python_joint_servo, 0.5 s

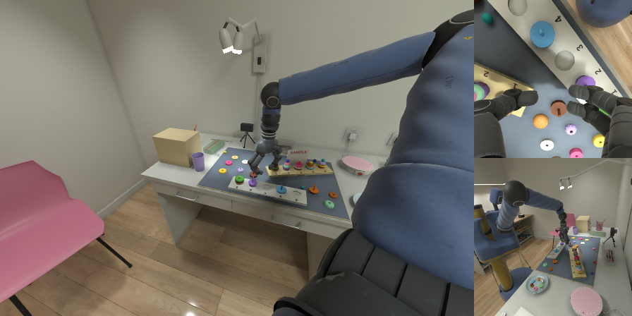R joints -13 120 8 123 -68 21 53, 547 -551 79, 0 0 -100, 18 98 0, 46, tips 0 -35 159, 15 33 160, -15 34 160. Torso joints 445. Base. Head -37 31. Camera 125 -62 534, 68 -52 -52, -60 -80 0
arm.servo_j([-0.220, 2.095, 0.134, 2.139, -1.187, 0.364, 0.918])
arm.gripper.move(0.046)
arm.move_thumb(0.000, -0.035, 0.159)
arm.move_index(0.015, 0.033, 0.160)
arm.move_middle(-0.015, 0.034, 0.160)
torso.move(0.445)
base.move(0.000, 0.000, 0.000)
head.move(-0.649, 0.540)

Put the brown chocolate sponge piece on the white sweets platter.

arm.servo_j([-0.387, 2.148, 0.244, 2.034, -1.137, 0.377, 1.260])
arm.gripper.move(0.045)
arm.move_index(0.015, 0.034, 0.160)
head.move(-0.647, 0.542)
